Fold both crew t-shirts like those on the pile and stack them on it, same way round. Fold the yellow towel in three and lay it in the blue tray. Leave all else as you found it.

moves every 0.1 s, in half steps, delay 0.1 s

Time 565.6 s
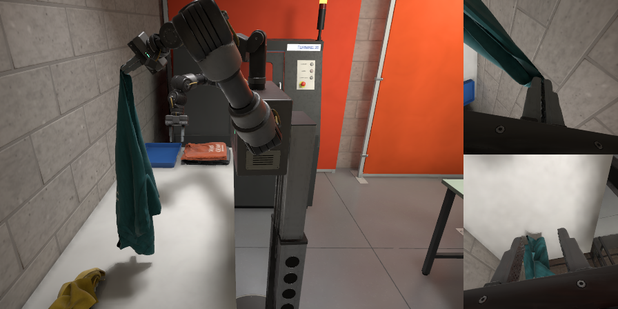C523 R432639617500591458600500500046e479567686 L417536500419551529444419484002e486504421

hold
hold
hold
hold
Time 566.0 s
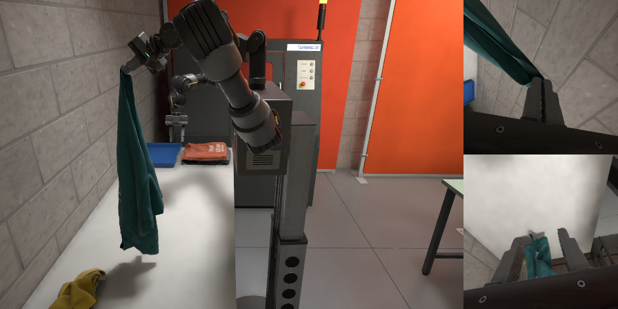C523 R432639618500591458600500500046e479567686 L417535500419551529444419484002e486504421

hold
hold
hold
hold
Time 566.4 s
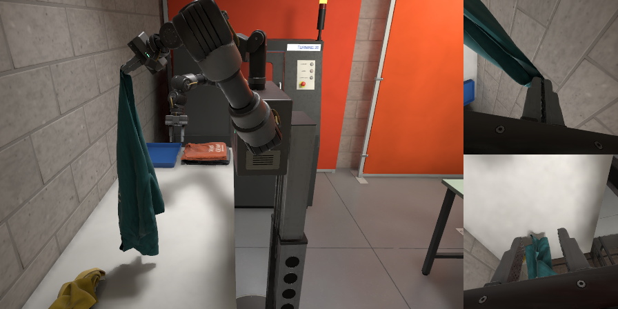C523 R432639617500591458600500500046e479567686 L417535500419551529444419484002e486504421

hold
hold
hold
hold
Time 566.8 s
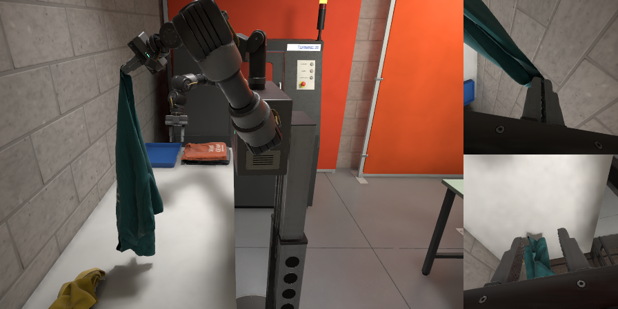C523 R432639617500591458600500500046e479567686 L417536500419551529444419484002e486504421

hold
hold
hold
hold
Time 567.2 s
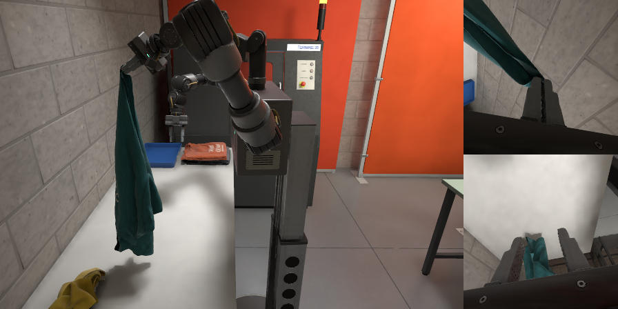C523 R432639617500591458600500500046e479567686 L417536500419551529444419484002e486504421

hold
hold
hold
hold
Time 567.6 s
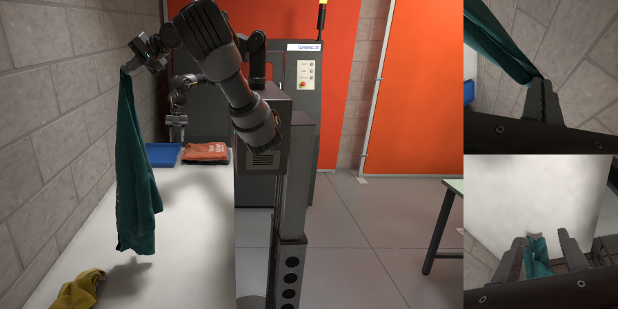C523 R432639617500591458600500500046e479567686 L417536500419551529444419484002e486504421

hold
hold
hold
hold
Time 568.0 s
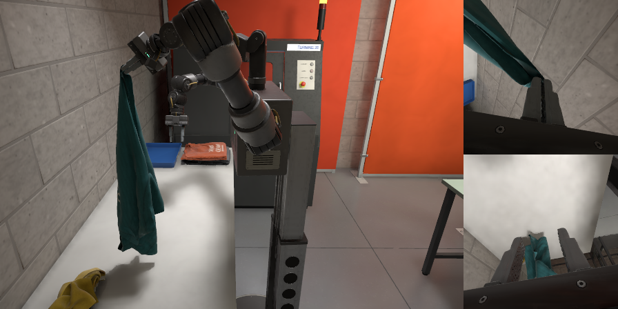C523 R432639617500591458600500500046e479567686 L417536500419551529444419484002e486504421

hold
hold
hold
hold
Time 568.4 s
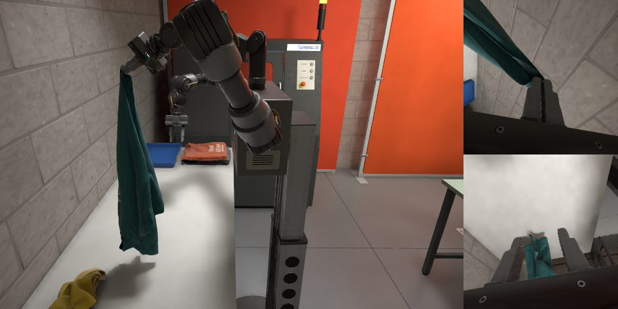C523 R432639617500591458600500500046e479567686 L417536500419551529444419484002e486504421

hold
hold
hold
hold
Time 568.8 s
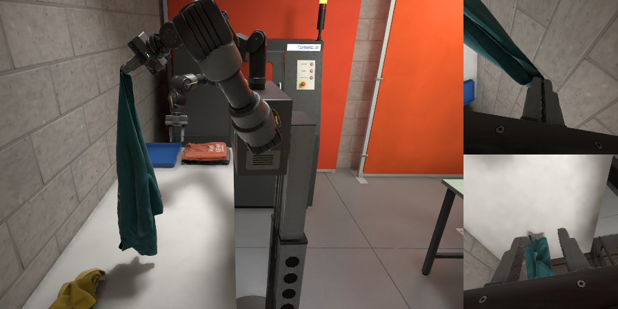C523 R432639617500591458600500500046e479567686 L417536500419551529444419484002e486504421

hold
hold
hold
hold
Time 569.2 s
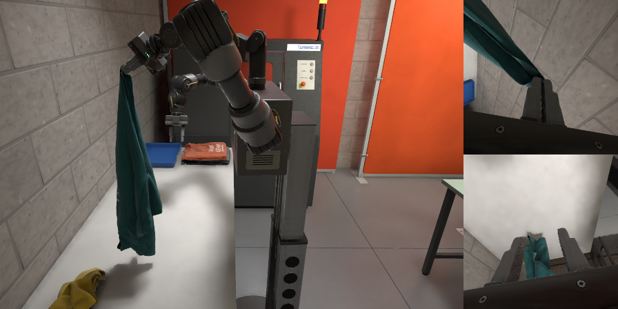C523 R432639617500591458600500500046e479567686 L417536500419551529444419484002e486504421

hold
hold
hold
hold
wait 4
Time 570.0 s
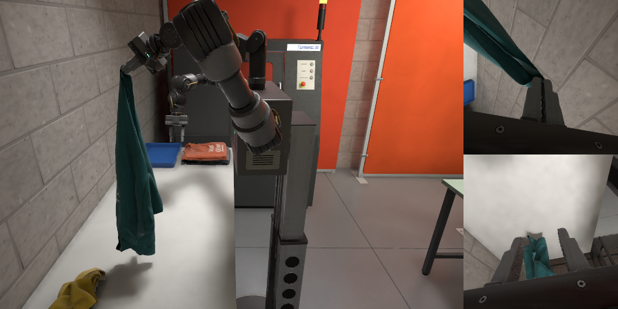C523 R432639617500591458600500500046e479567686 L417536500419551529444419484002e486504421

hold
hold
hold
hold
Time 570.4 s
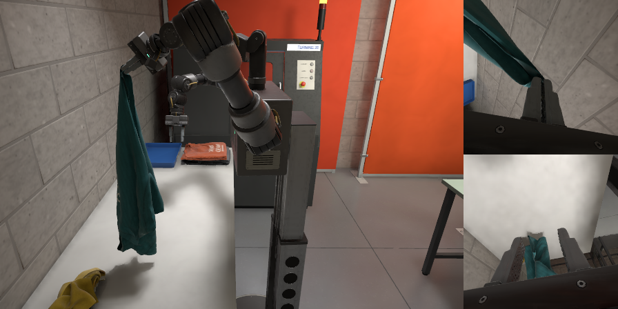C523 R432639617500591458600500500046e479567686 L417536500419551529444419484002e486504421

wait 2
R500500500502500500500 L503500481498500500500
R500502502 L505502462496498501500
R500504502504500499500 L508504435492496500500
R502504502506500499500 L512508421489494498500
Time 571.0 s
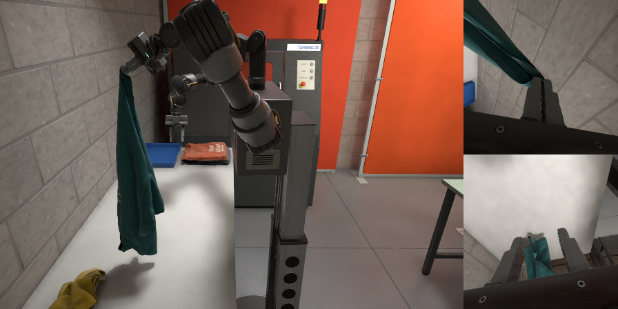C523 R432640618500591458600500500046e479566686 L417536498419551528444419484002e487505419

R502504502508500500500 L510514413487494496500e532522453
R502506502508500500500 L509518417487494496500e531520458
R501508504506500501500 L507522431485492497500
R501508504506500499500 L505524450487492496500
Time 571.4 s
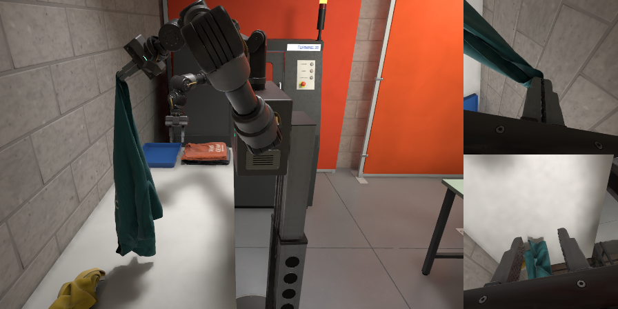C523 R432641618500593463600500500046e477566685 L418538482419555521443419489002e493509410

R501510504506500499500 L501530473488494492500
R501510504508500500500 L500534492492498487500
R501512504508498500500 L497544505493500483500
R500510502506498501500 L494552513496500480500
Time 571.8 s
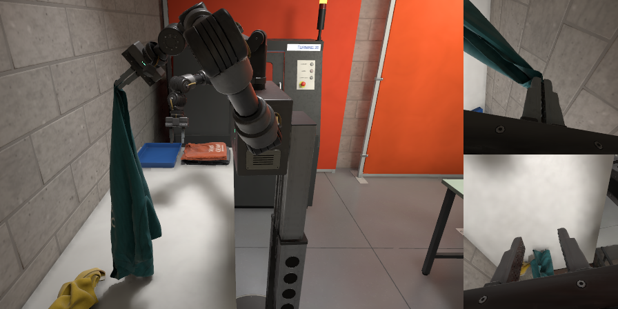C523 R432642619500594467600500500046e475565684 L419544475421560514439421493002e493510409

R502512502506498501500 L492562520496500480500
R502512502506498501500 L490570524496500480500e469492530
R502512502506498501500 L489576529496500480500e472488536
R503512504506498501500 L487578531496500478500e464492537
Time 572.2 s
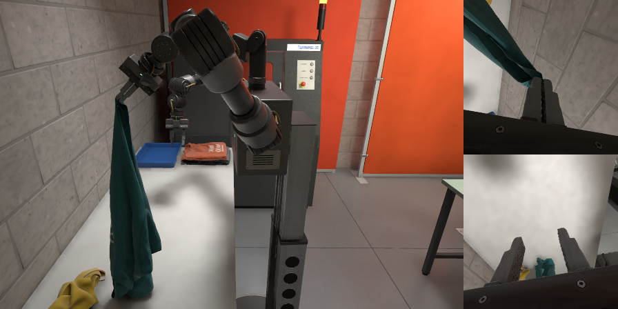C523 R433645619500596471600500502046e473565683 L418555478429570512429429495002e487510413

R503512504508500500500 L488582533498500478500e448504538
R502514502508498500500 L486582533498500478500e440510538
R502514500506498501500 L486582531498500480500
R502514502506498501500 L486580531496502480500
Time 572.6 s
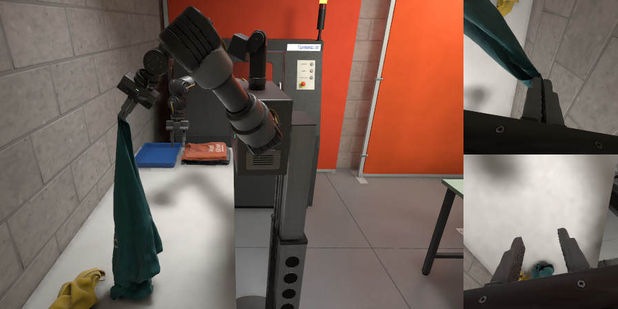C523 R433647620500597476600500502046e471565682 L415571485440579510420440496002e478509420

R503512504506498501500 L487574531496502480500
R503512504506498501500 L490570532499502482500
R504512501506498499500 L490566532499502484500
R504512501 L490566532500504488500e455526531
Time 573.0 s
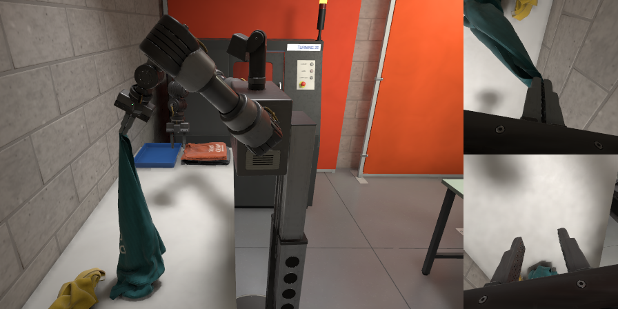C523 R433650620500598479600501504046e469565681 L412585491451587509413451498002e466513428

R502512500504498501500 L488564533500504488500e455526531
R502512502504498501500 L488566533502504487500e455530529
R502512502504496501500 L488562535502504487500
R502512502504498501500 L488564535502504487500e450546528
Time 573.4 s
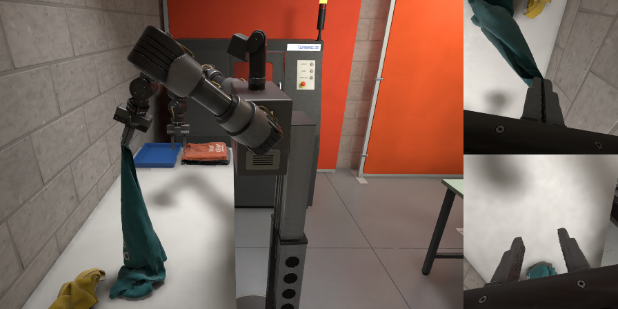C523 R434652620500599483600501505046e466565680 L410599498460591510409460500002e455520435

R502512502504498501500 L489562537502504487500
R502512502506498499500 L489562537500504488500
R500512502506496499500 L489562537500506488500
R500514502 L491564536500506488500
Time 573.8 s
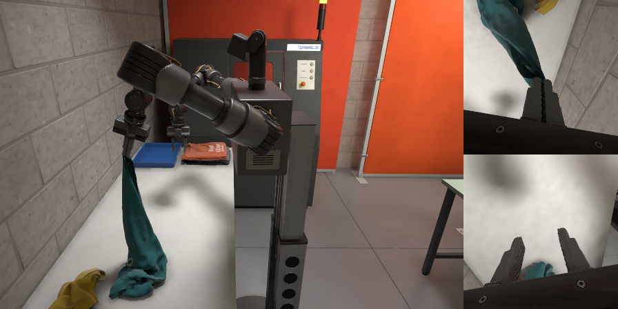C523 R434654621500599485600501507046e465566679 L408610504467594511406466502002e448527440

R502514502504498501500 L491564536502504487500
R502512502504498501500 L491562536502504487500
R502512502504498501500 L489562537502504487500
R502512502504498501500 L490562534502504487500
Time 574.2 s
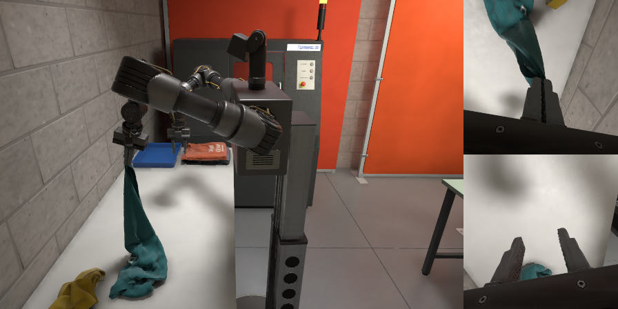C523 R434657621500599488600501509046e463566678 L406622511475596512403475505002e441536447

R502512500504498501500 L490562534502504489500
R502512500504496499500 L490562534502504489500e477542539
R502512502504496499500 L490564534502504491500
R502514502504498499500 L490564534503504493500
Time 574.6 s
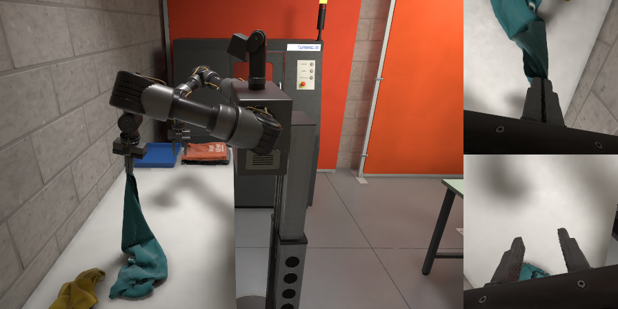C523 R435659621500600491599501510046e461567677 L404634518483598514402482507002e435545454

R502514502504498501500 L492564534503504495500
R502514502504498501500 L492564534503504495500
R502512502504496501500 L490564534505504495500
R502512502e490500490 L490564534505504495500
